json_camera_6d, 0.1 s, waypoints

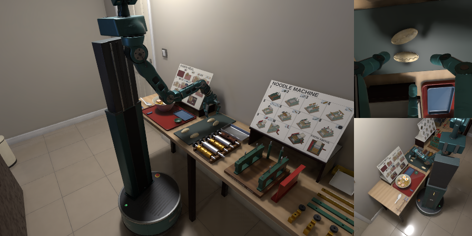R 245 -37 1529, 5 86 50, -100 5 1, 83, tips 0 -56 152, 39 23 152, -41 24 152. Base. Camera 836, -5 -86 -50
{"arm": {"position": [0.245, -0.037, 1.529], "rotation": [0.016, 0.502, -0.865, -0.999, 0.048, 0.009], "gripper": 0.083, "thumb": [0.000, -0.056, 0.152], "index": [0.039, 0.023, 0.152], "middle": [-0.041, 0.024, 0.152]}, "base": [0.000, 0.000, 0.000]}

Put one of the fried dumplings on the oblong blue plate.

{"arm": {"position": [0.263, -0.041, 1.538], "rotation": [0.020, 0.502, -0.865, -0.998, 0.057, 0.010], "gripper": 0.058, "thumb": [0.000, -0.038, 0.152], "index": [0.030, 0.018, 0.152], "middle": [-0.031, 0.018, 0.152]}, "base": [0.001, 0.000, 0.000]}
